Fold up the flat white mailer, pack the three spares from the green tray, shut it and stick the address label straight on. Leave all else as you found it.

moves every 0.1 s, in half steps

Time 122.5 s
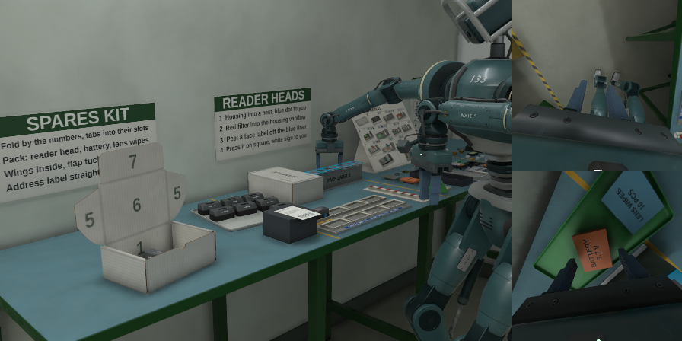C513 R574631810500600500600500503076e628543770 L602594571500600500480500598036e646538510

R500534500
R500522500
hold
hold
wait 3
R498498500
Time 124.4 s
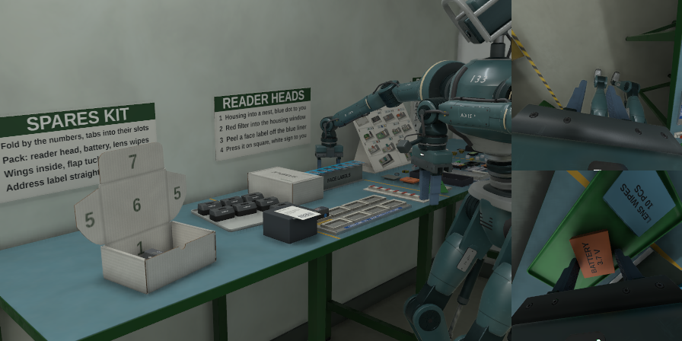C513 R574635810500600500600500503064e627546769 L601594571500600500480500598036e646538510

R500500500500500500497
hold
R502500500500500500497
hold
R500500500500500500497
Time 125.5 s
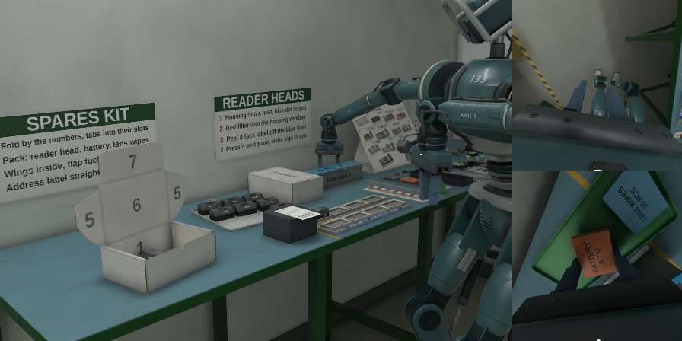C513 R574630810500600500600500503057e628544769 L601594571500600500480500598036e646538510

R500412500500500500497
R495408487500500500497
R490416467500496500497
R481438437500492500497
R474468414500488500497
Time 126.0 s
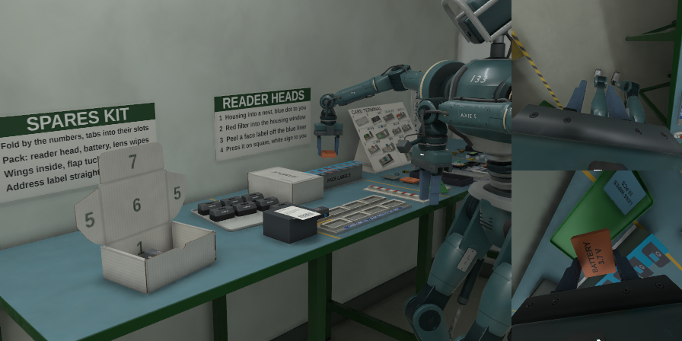C513 R571611801500600500600500507057e636532772 L602594571500600500480500598036e646538510

R469492400500486500497
R466500395500484500497
R468500398500486500497
R468500396500486500497
R468500396500486500497
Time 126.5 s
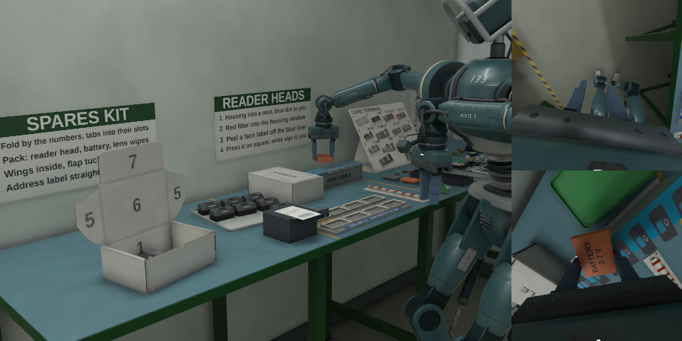C513 R563610774500600501598500520057e635532771 L602594571500600500480500598036e646538510

R468500396498486500497
R466500397498486500497
R468500398500486500497
R468500396500486500500
R468500396500486500500
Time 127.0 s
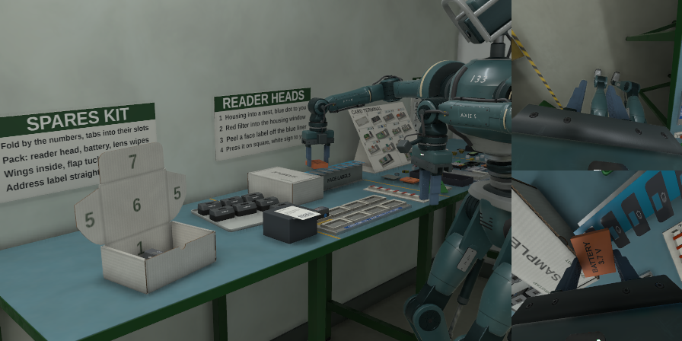C513 R554610747500600500595500533057e626542769 L602594571500600500480500598036e646538510

R468500396500486500500e448544476
R468500398500486500500
R468498396498486500500
R468500396498486500500
R468500396500486500500
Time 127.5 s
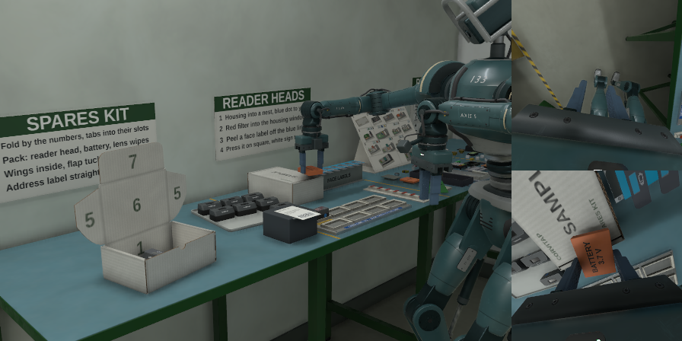C513 R546610719500600500590500545057e611554760 L601594571500600500480500598036e646538510

R468500398500486500497
R468500396500486500497
R468500396500486500500
R468500396500486500500
R468500396500484500497
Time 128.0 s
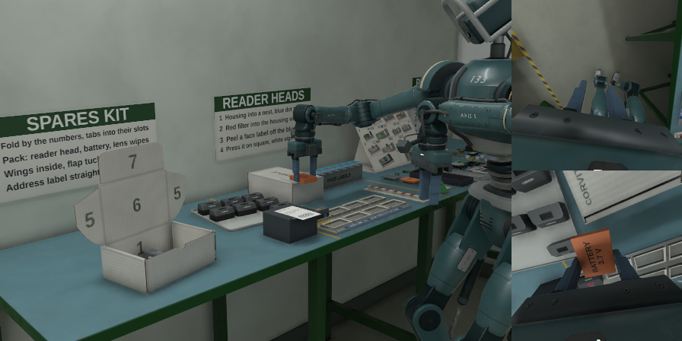C513 R537610692500600500583500556057e595562744 L601594571500600500480500598036e646538510

R470500396500484500500
R468500396498486502500
R470500396498486502500
R469500400500486500497
R477500423500490500497
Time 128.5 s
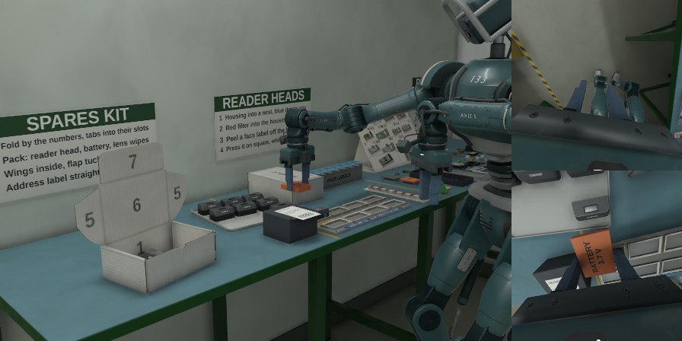C513 R529610666500600500575500566057e582563721 L601594571500600500480500598036e646538510

R488500462
R499500492500498502497
R500498502500500502497
R500498502500500500497
R500500502498500500497
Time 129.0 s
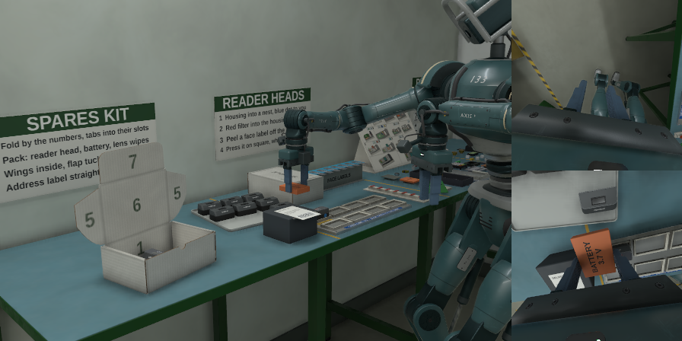C513 R529610663500600500574500567057e580563717 L601594571500600500480500598036e646538510

R500500500500500500497
R500500500500500500497 B503501501
R500498500500500500497 B510505503
R500500500500500500497 B520509507
R498502498500500500497 B531514511
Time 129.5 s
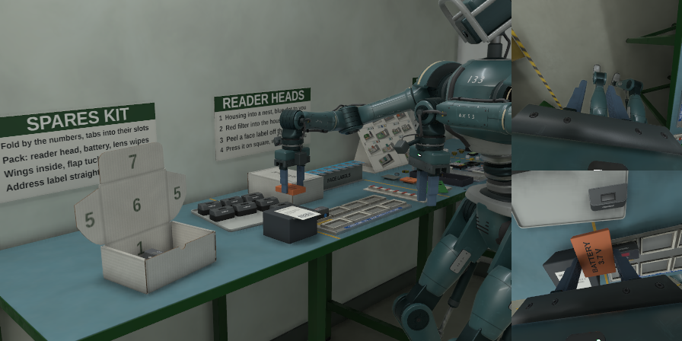C513 R524610658499600500573501568057e576563714 L598594566500600500479500598036e644538507

R498502498500500498497 B540519514
R498500498500500498497 B548523517
B554526519
B559528521
B561530522
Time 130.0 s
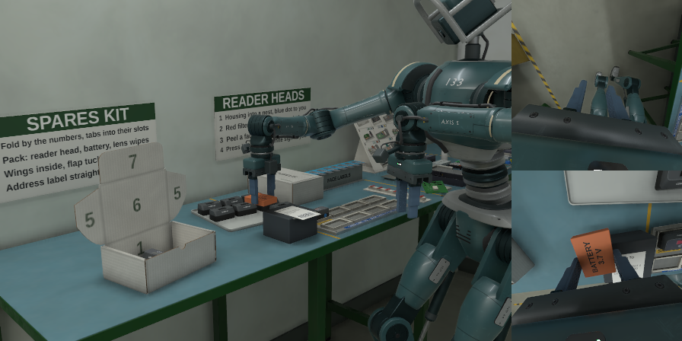C513 R499610630500600500569500573057e550563690 L579594543500600500473500596036e630538489

B562530523
B561530522
R500500500500500502497 B558528521
R500500502500500502497 B553525519
R502500502500500500497 B546522517
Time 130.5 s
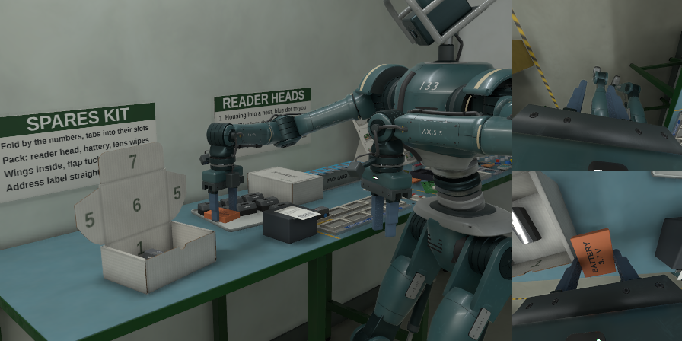C513 R474611596500600500563500578057e519563660 L560594515500600500465500594036e616538465

R502498502500500500497 B538518514
B529514510
R500498500500500500497 B519509506
R502498502500500500497
R502498502500500500497
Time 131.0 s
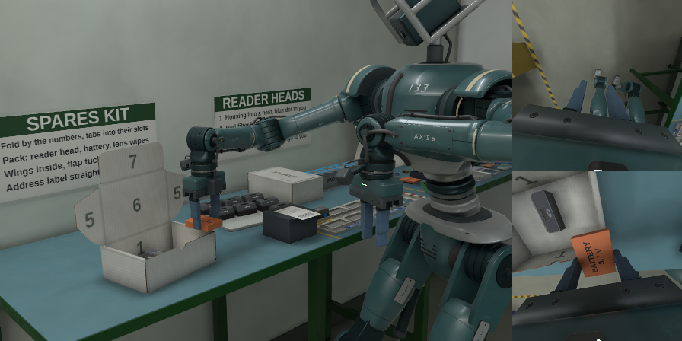C513 R466611583500600500561500579057e507563645 L554594505500600500463500593036e609538454

R502498502500500502497
R500498502500500500497
R500500500500500500497
R500500500
R500500500500500500497
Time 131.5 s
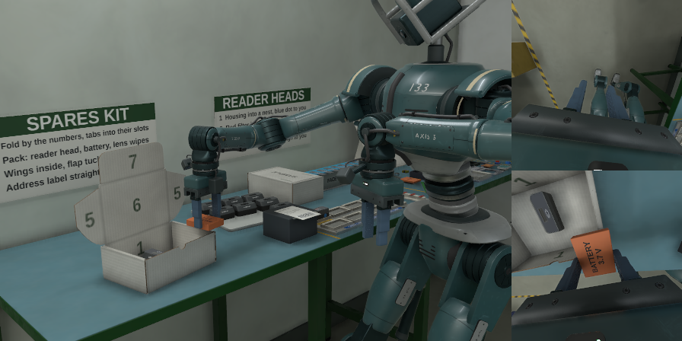C513 R466610584500600500561500579057e507563646 L554594505500600500463500593036e610538454

R500500500500500500497
hold
R500500500500500500497
R500500500500500500497
R488500499500500500497
R464500496500500500497
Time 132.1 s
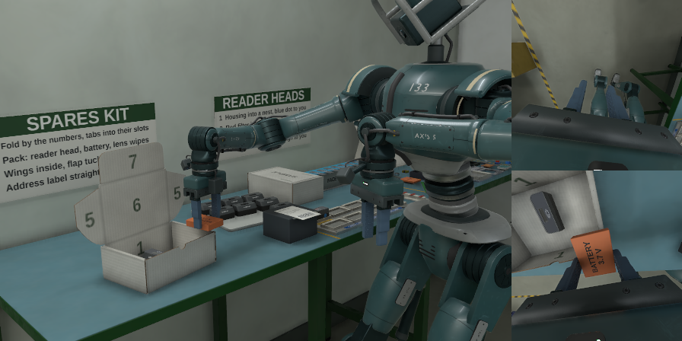C513 R465611583500600500561500579057e507562645 L554594505500600500463500593036e610538454

R442506493
R434516492
R446530494500498500500
R470548497
R490562499
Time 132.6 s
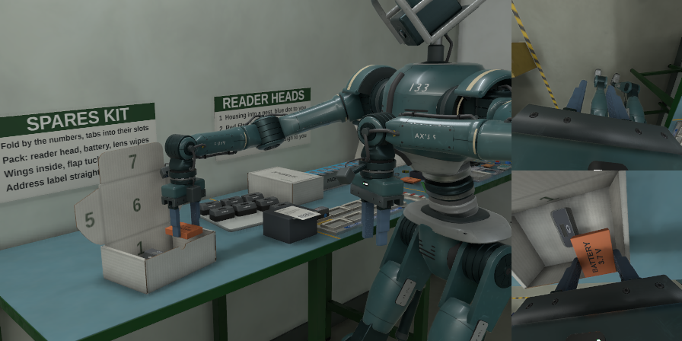C513 R452616582500600500560499580057e506560634 L554594505500600500463500593036e610538454

R500568500
R502566500
R502558500500500500497
R500548500500502500497
R500536500500500500497
